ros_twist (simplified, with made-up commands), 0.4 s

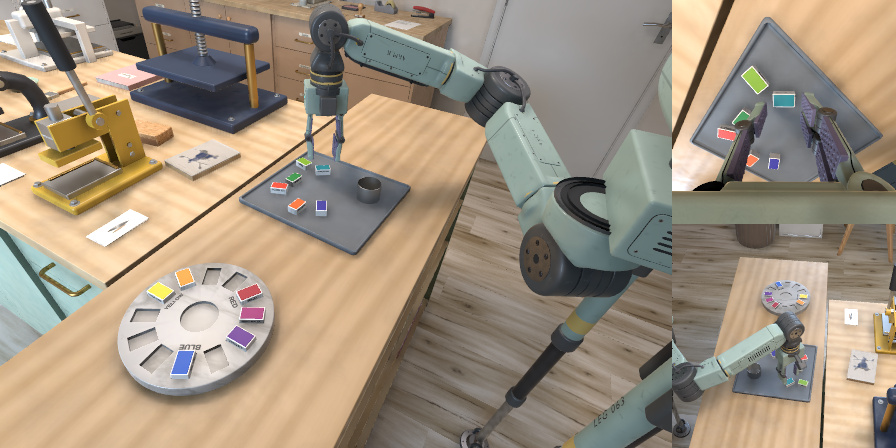R 723 -125 65, 0 0 -100, -81 -59 0, 44. Base. Camera 382 518 466, 32 -69 -64, -89 -46 5

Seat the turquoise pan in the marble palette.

twist: {linear: {x: 0.000, y: 0.002, z: -0.067}, angular: {x: 0.00, y: 0.00, z: 0.00}}
gripper: {position: 0.044}
cmd_vel: {linear: {x: 0.000, y: 0.000}, angular: {z: 0.000}}
